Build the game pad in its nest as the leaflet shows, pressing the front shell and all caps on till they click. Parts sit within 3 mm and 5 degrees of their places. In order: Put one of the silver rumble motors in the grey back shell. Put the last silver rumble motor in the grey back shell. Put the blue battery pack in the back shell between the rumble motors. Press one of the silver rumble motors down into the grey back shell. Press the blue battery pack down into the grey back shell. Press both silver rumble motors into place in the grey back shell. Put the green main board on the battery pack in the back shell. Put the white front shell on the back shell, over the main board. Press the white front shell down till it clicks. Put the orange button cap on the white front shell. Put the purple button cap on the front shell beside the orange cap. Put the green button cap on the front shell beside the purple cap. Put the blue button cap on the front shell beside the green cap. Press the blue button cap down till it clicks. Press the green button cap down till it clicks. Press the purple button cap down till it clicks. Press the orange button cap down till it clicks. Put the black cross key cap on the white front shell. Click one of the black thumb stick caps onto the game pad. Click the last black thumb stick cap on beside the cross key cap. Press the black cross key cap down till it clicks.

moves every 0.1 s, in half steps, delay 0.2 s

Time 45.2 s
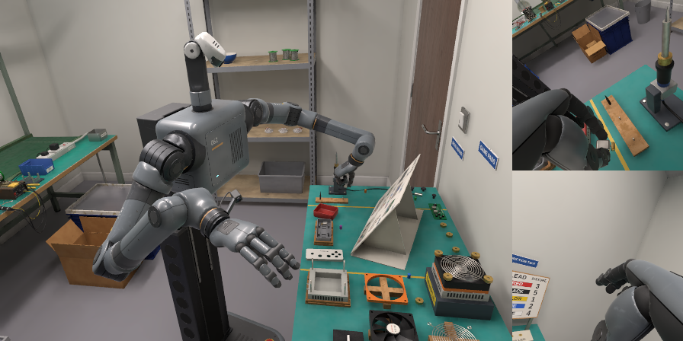C526 R497620384557574464537438431096t517487622i529606623m506607625r482607621e393653442 L580700604520597512597482484001t516466623i525441624m506455566r487458558e525623631

L428508432487468509500m500499498
L435508435488466511500r500500499
L444508444492466514500
L452506451493466516500
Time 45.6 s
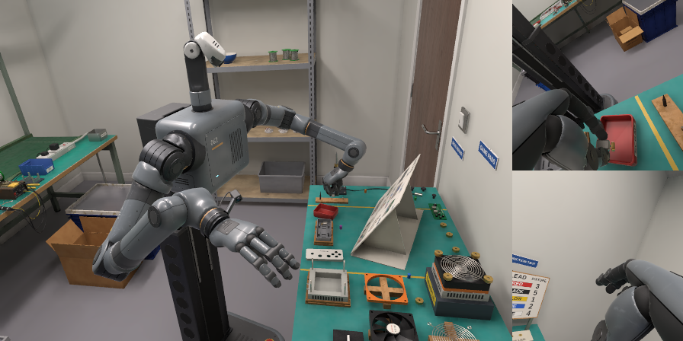C526 R497620384557574464537438431096t517487622i529606623m506607625r482607621e393653442 L563702588510599506599489512001t516466623i525441624m506455563r486457557e519628633

L462504457493468516500t502493498i499508498
L468504463493468516500t502496499i500504499
L476504470494468517500t502497499m500501502r500501502
L482504476494468517500m500501503
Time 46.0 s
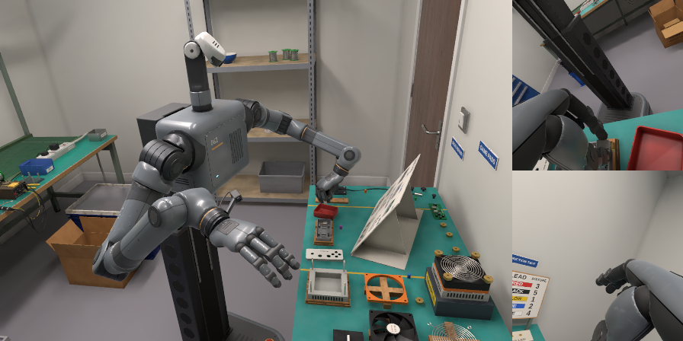C526 R497620384557574465537438431096t517487622i529606623m506607625r482607621e393653442 L554703579497600502593502536002t516466623i525441625m506455563r486457556e516633633

L487504477494468519500m500501503r500501503
L492502482493470520500i500503499m500500502
L497502486493470520500
L499502489493470520500e484526491
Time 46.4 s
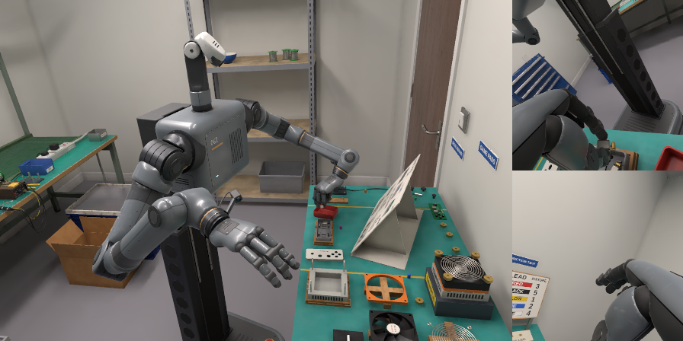C526 R497620384557574465537438431096t517487622i529606623m506607625r482607621e393653442 L552703575485599496583514553002t517467623i525441625m506456566r487458559e513638631

L501502493492470518500
L503502494492470518500
L507502492492470518500
L507504492492470518500
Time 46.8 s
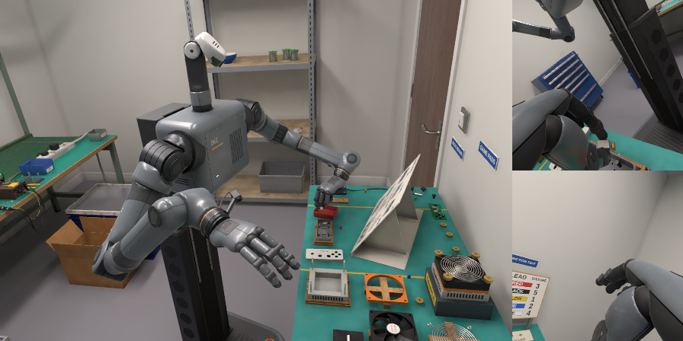C526 R497620384557574465537438431096t517487622i529606623m506607625r482607621e393653442 L552703572473595486566529569002t517467623i525441625m506456567r487458559e510643629

L508504489494468517500
L509506488496468518500
L510508485498468517500
L511508483500468516500
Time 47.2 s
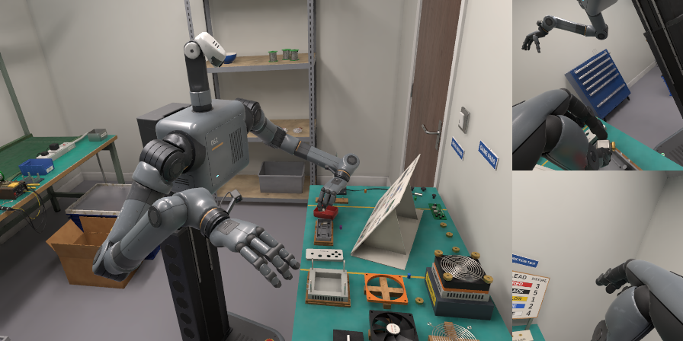C526 R497620384557574465537438431096t517487622i529606623m506607625r482607621e393653442 L553704570465590474544540581002t517467623i525441625m506456567r487458559e508646627

L512510480504468516500
L515512478505468518500
L518514474508470518500
L520516471511472519500
